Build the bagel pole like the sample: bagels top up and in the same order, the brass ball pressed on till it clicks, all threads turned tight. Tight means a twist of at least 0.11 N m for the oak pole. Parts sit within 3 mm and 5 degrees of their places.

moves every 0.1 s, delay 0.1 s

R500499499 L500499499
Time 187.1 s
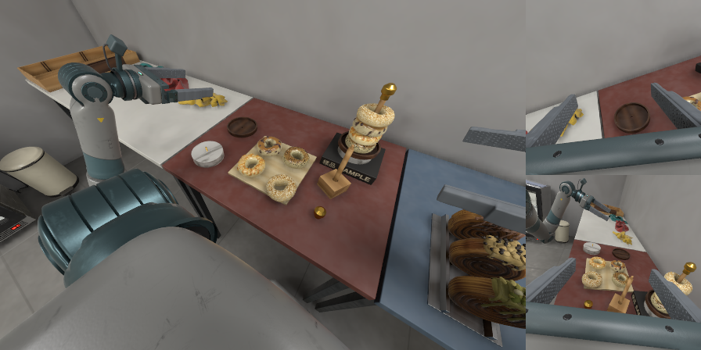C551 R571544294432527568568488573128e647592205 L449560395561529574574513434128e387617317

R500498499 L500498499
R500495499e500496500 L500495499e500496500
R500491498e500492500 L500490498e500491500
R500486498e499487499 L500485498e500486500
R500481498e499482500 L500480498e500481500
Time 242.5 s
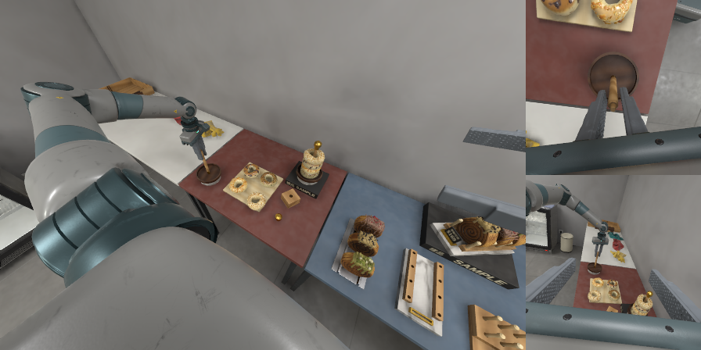C551 R570544294432528568568488573128e647591204 L424658410500600500480500402024e380554346

L500498499500428500500
L500499498500428500500
L500499498500428500500
L500499498500429500500
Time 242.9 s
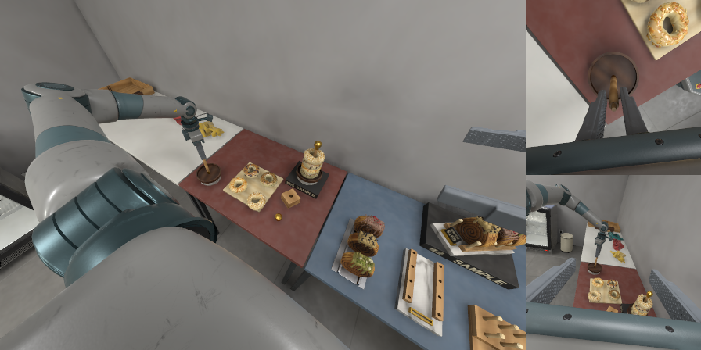C551 R570544294432528568568488573128e647591204 L424658410500600500567500426024e380554346

L500498499500429500500
L500498499500428500500
L500499499500428500500
L500499498500428500500
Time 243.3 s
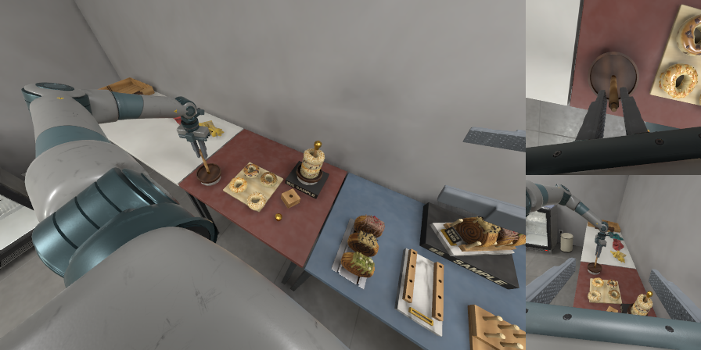C551 R570544294432528568568488573128e647591204 L424658410500600500599500490024e380554346

L500499498500429500500
L500498498500429500500
L500498498500429500500
L500498499500428500500
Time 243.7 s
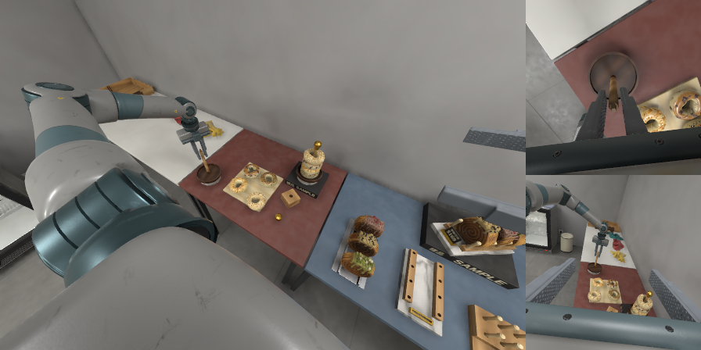C551 R570544294432528568568488573128e647591204 L424658410500600500575500567024e380554346

L500498499500428500500
L500499499500428500500
L500499498500429500500
L500499498500431500500
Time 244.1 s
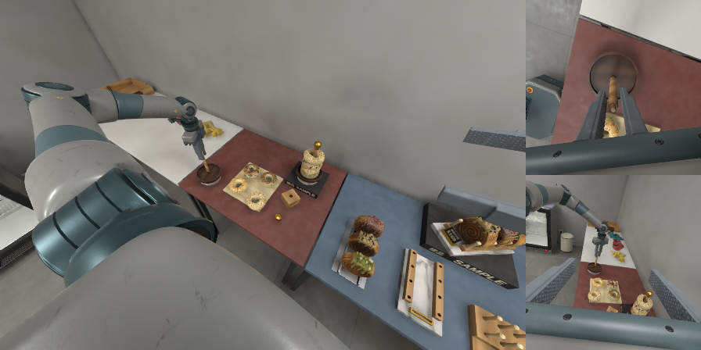C551 R570544294432528568568488573128e647591204 L424658410500600500501500600024e380554346

L500498498500449500500
hold
hold
hold
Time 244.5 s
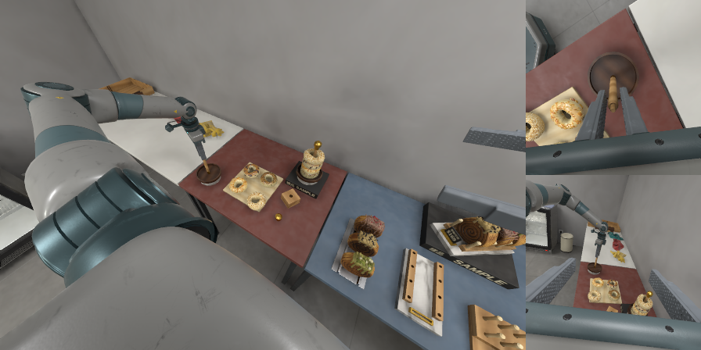C551 R570544294432528568568488573128e647591204 L424658410500600500441500581024e380554346

hold
L500499499500500500500
L500499499500500500476
hold
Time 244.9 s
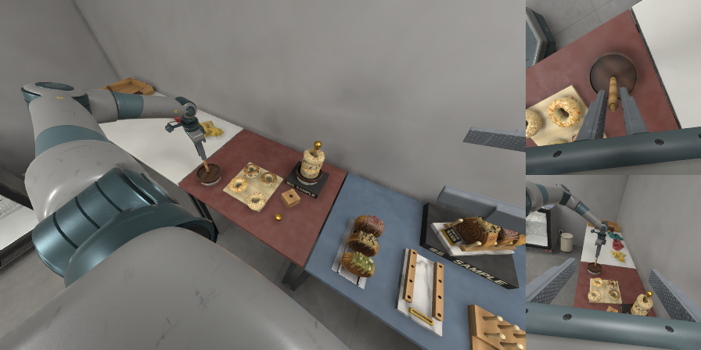C551 R570544294432528568568488573128e647591204 L424658410500600500440500580022e380554346

hold
hold
L500498499500510500500
L500499499500531500500
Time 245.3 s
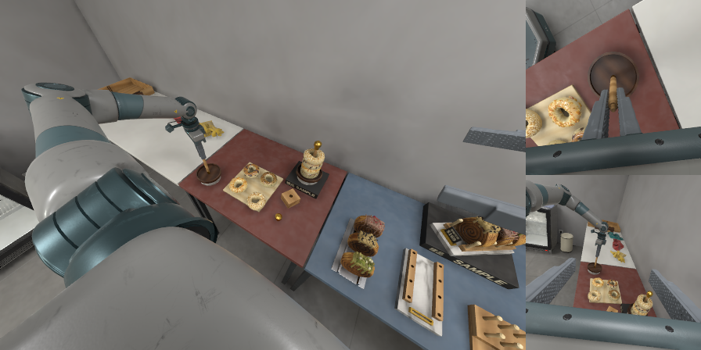C551 R570544294432528568568488573128e647591204 L424658410500600500440500580014e380554346

L500499498500551500500
L500499498500563500500
L500499498500567500500
L500500499500569500500
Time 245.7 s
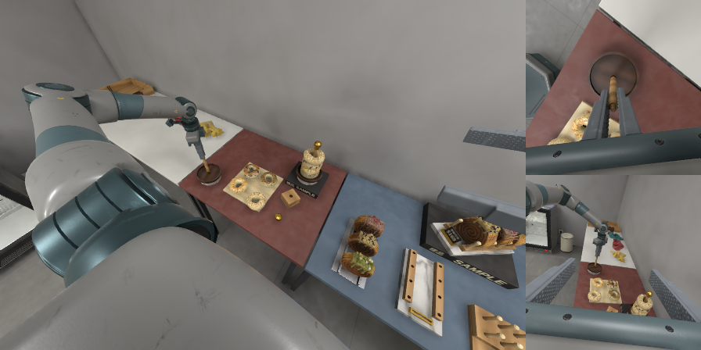C551 R570544294432528568568488573128e647591204 L424658410500600500502500600014e380554346

L500500499500569500500
L500500499501569500500
L499500499501569500500
L500501499501570500500
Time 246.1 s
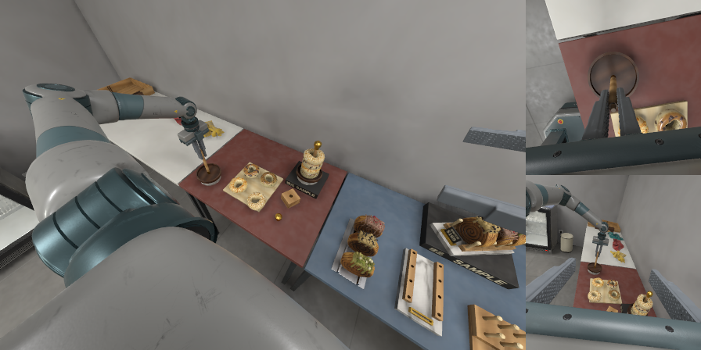C551 R570544294432528568568488573128e647591204 L424658410500600500573500568014e380555346

L500501499501570500500
L500501499501569500500
L500502499501569500500
L500502499501569500500
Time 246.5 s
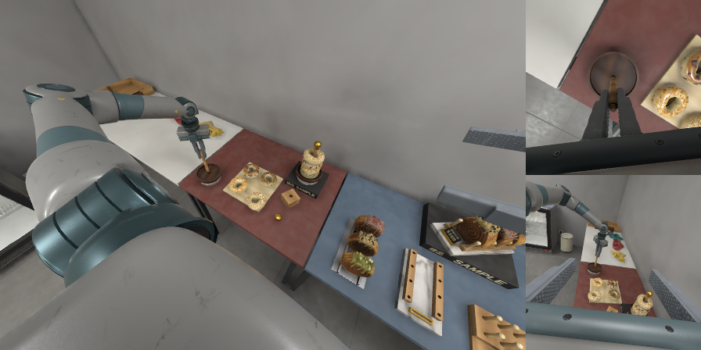C551 R570544294432528568568488573128e647591204 L424658410500600500600500494014e380555346

L500502499501569500500
L500502499501569500500
L500502499501569500500
L500503499501569499500
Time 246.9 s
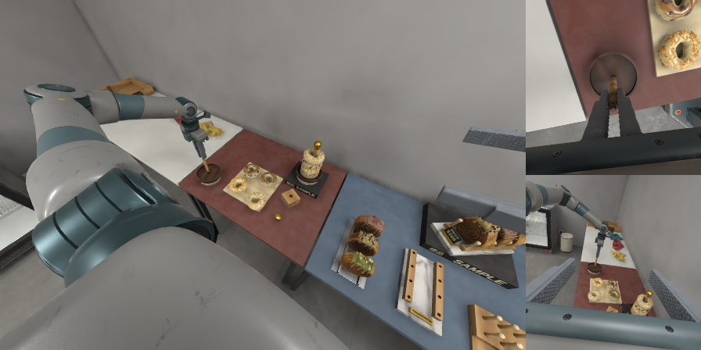C551 R570544294432528568568488573128e647591204 L424658410500600500565500424014e380555346

L499503499500570499500
L500503499500570499500
L500504498500569500500
L500504499500569499500
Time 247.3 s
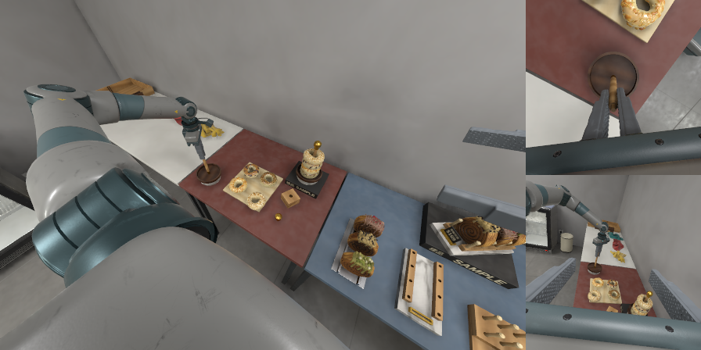C550 R570544294432527568568488573128e646591204 L424658410500600500500500400014e380555347

L499504499500569499500
L499504499500569499500
L499504498500568500500
L500504498500565500500
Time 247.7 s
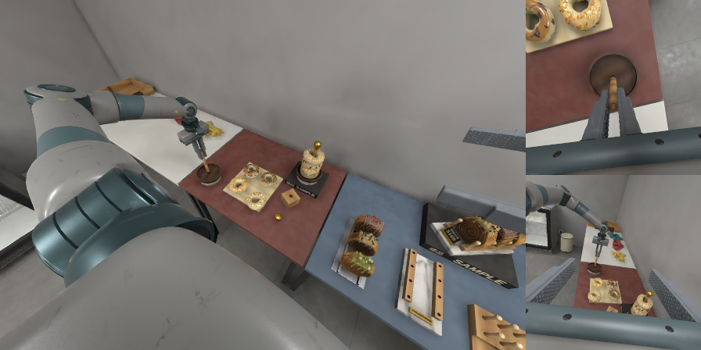C550 R570544294432527568568488573128e646591205 L424658411500600500422500438014e380555347

L499504499500563500500
L499504499500561500500
L500504498500552500500
L500504498500534500500
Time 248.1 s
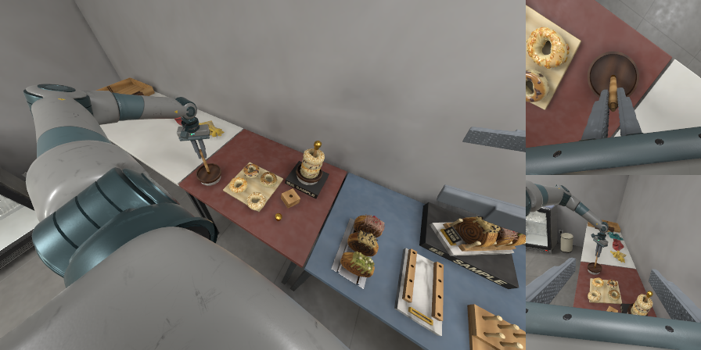C550 R570544294432528568568488573128e647591204 L424658411500600500400500495014e380555346

hold
hold
hold
hold
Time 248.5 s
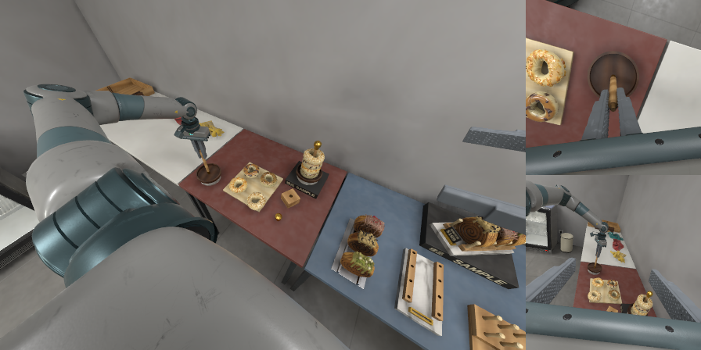C550 R570544294432527568568488573128e647591204 L424658411500600500401500516014e380555346

L499501497500501500530
L499499497
hold
hold
hold
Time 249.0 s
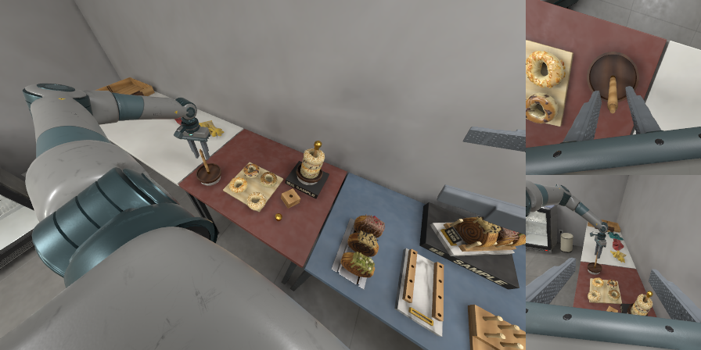C551 R570544294432528568568488573128e647591204 L424659410500600500401500517044e380554346

hold
hold
hold
hold
hold
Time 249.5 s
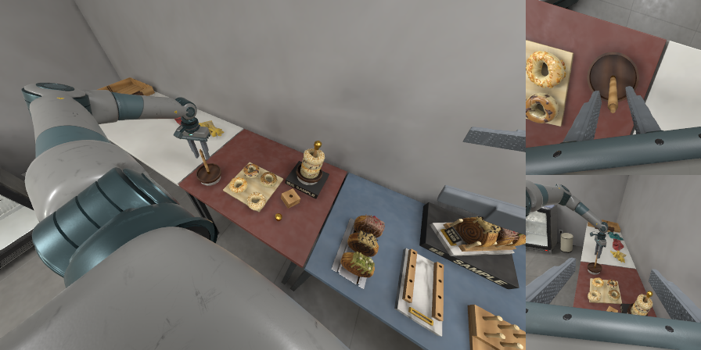C551 R570544294432528568568488573128e647591204 L424659410500600500401500517044e380554346

hold
L500498499500480500500
L500498499500459500500
L500499499500443500500
L500499498500439500500
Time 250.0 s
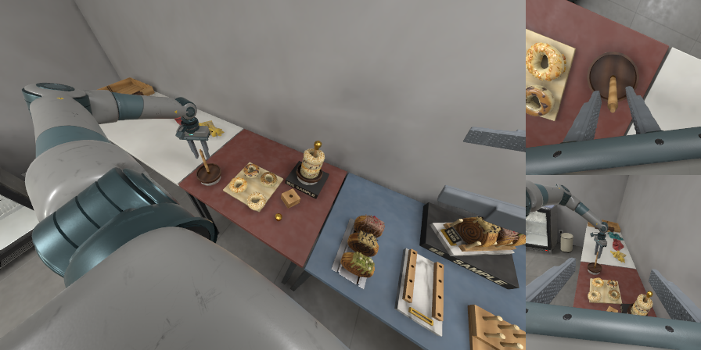C551 R570544294432528568568488573128e647591204 L424658410500600500401500490044e380554346

L500499498500438499500
L500498498500437499500
L500498499500437500500
L500498499500437500500
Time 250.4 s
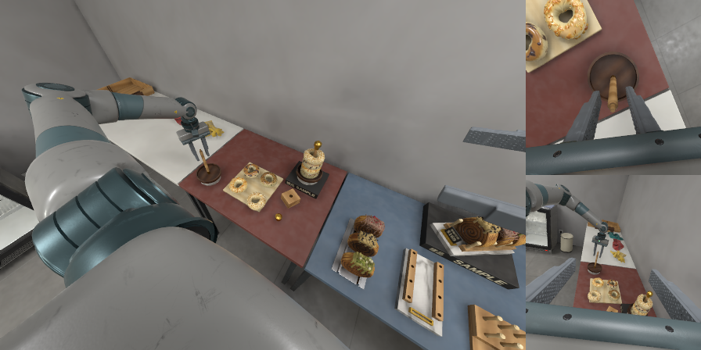C551 R570544294432528568568488573128e647591204 L424659410501600500426500433044e380554346

L500499499500437500500
L500499498500437500500
L500499498500437500500
L500499498500441500500
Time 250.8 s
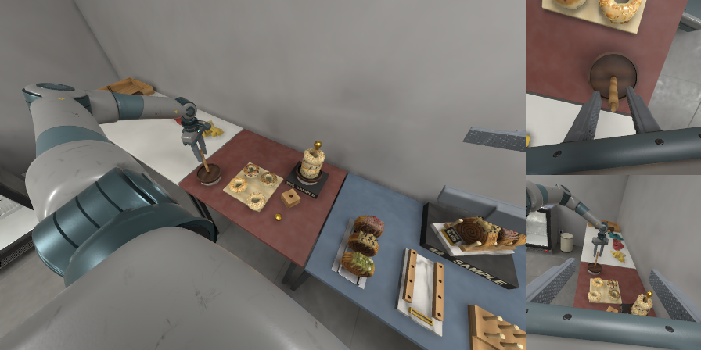C551 R570544294432528568568488573128e647591204 L424659410500600500499500400044e380554346

L500498499500458500500
L500498499500477500500
hold
hold
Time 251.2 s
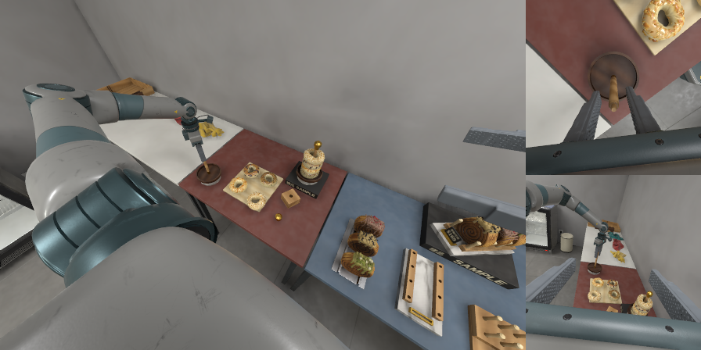C551 R570544294432528568568488573128e647591204 L424658410500600500544500410044e380555346

hold
hold
L500499498 B499502500
B497507501
B494514502
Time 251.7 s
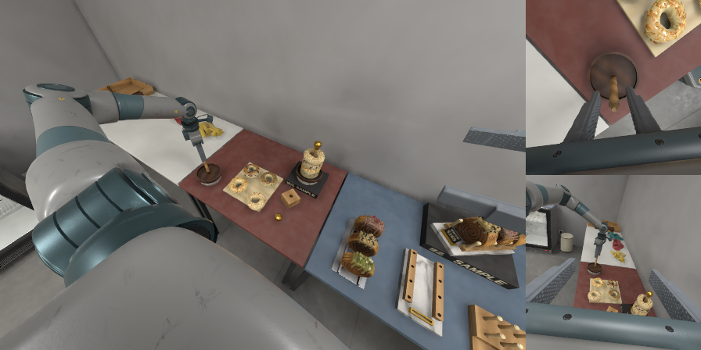C551 R570544294432527568568488573128e646591204 L424658410500600500544500410044e379555346

B491522503
B487530504
B484537505
B481543505
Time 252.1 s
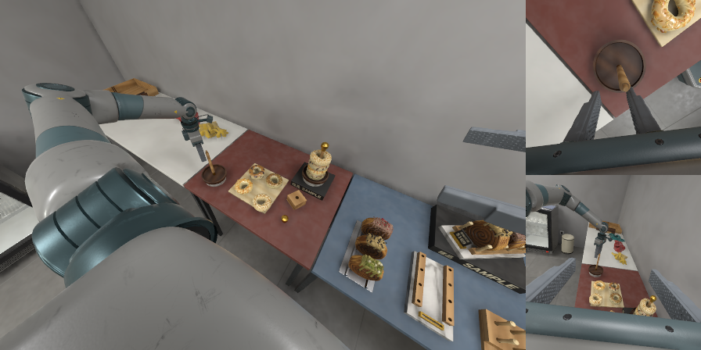C550 R570545294432527568568488573128e645591204 L423658410500600500544500410044e379554346

B479548506
B477553507
B475557508
B474561508
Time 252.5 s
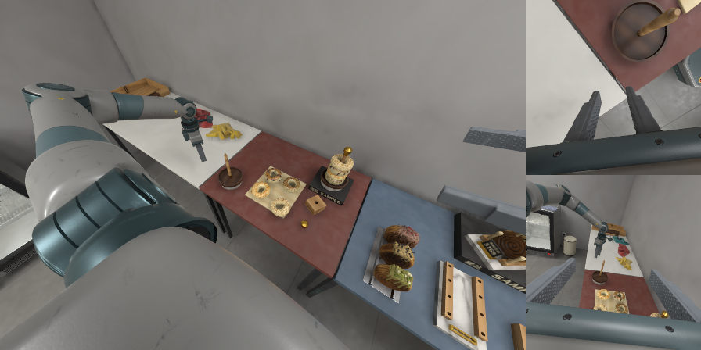C551 R570544294432527568568488573128e646591204 L424658410500600500544500410044e380554346

B473563508
B472565508
B471566509
B471566509
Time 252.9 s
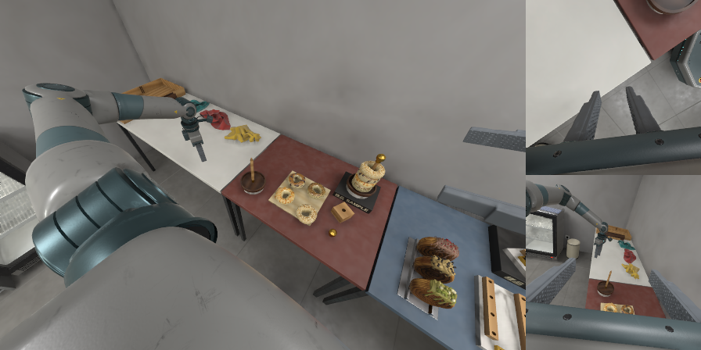C551 R570544294432528568568488573128e647591204 L424659410500600500544500410044e380554346

B472565509
B473563508
B474560508
B475556507
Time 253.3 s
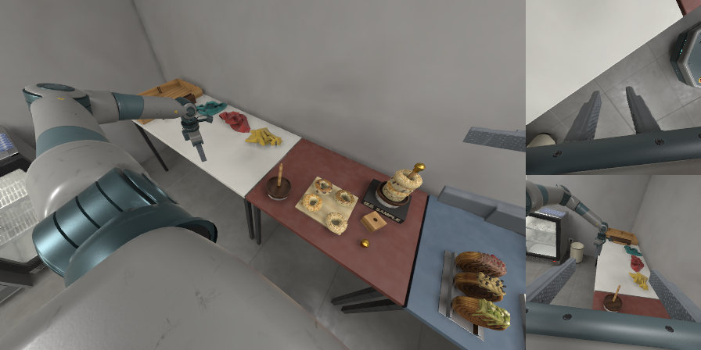C551 R571544294432528568568488573128e647591204 L424659410500600500544500410044e381554346

B477552507
B480547506
B482541506
B485534505
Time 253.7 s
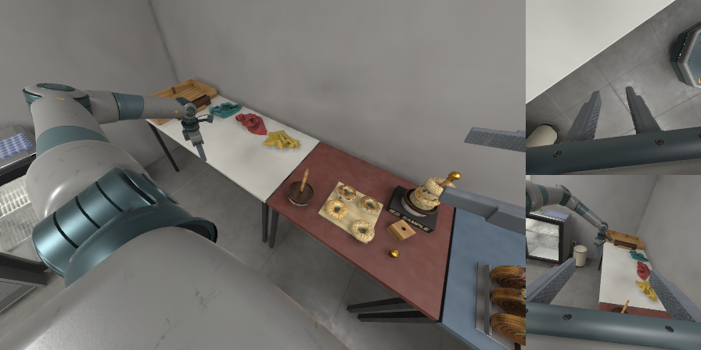C551 R571544294432528568568488573128e646592204 L425659410500600500544500410044e379555346

B488527503
B492520502
B495513502
hold
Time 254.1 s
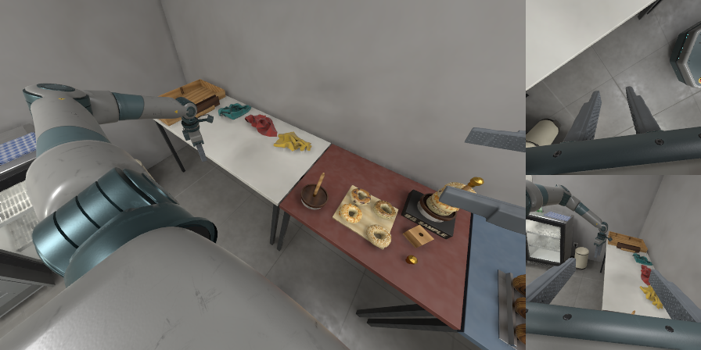C551 R571544294432528568568488573128e647592203 L425659410500600500544500410044e381555346

hold
hold
hold
hold
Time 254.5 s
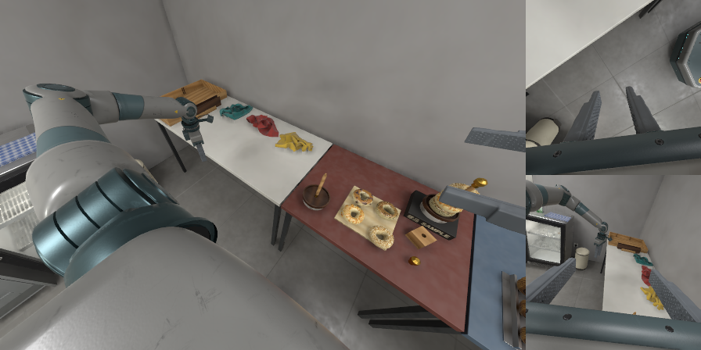C551 R571545294432527568568488573128e646591204 L424658410500600500544500410044e380555346

hold
L499499499
hold
hold
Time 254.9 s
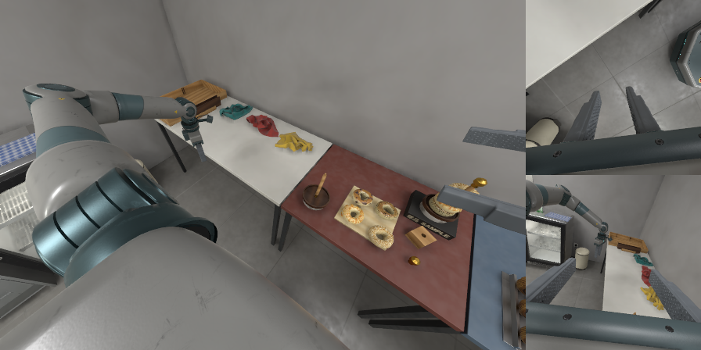C551 R570544294432528568568488573128e647591204 L424659410500600500544500410044e380555346

R506508501500501500500 L500489498
R512518505500502500500 L500479498
R520531510499503500500 L499464499
R528541513498505499500 L501454498
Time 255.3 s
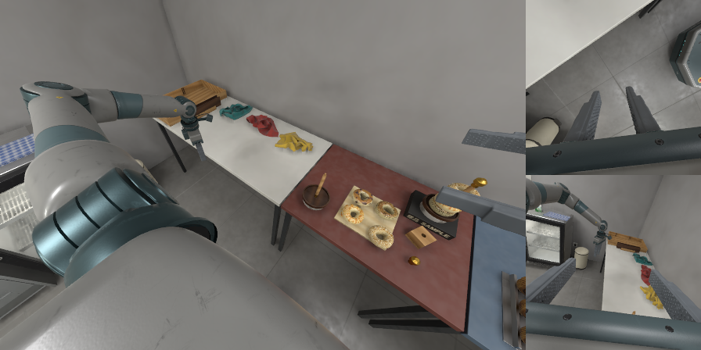C551 R572547295433528568568488572128e646593202 L424656410500600500544500410044e380553346

R533549516498506499500 L505446497502501498500
R537554518498508499500 L512443496503502495500
R537556519498508499500 L525447493505504490500
R538556519497509499500 L539454490506506486500
